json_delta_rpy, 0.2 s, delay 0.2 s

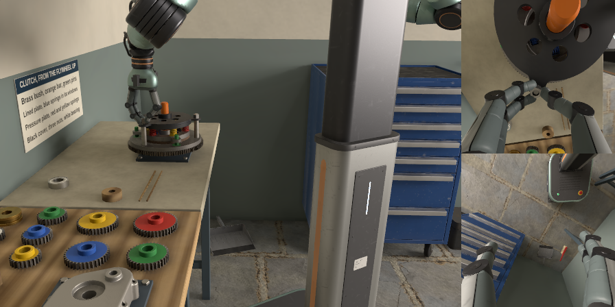R 301 -337 228, 0 0 -100, 0 100 0, 126, tips 0 -75 146, 12 74 147, -12 74 147. L 326 412 138, 2 2 -100, -74 -67 -3, 4, tips 0 11 143, 12 -11 145, -12 -10 144. Base. Camera -878 785 455, 83 -46 -32, -48 -88 1

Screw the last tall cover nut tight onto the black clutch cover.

{"left": {"position": {"x": -0.1, "y": 1.7, "z": -0.2}, "rotation": {"roll": 0.0, "pitch": 0.0, "yaw": -23.9}, "grip": 0.00}}
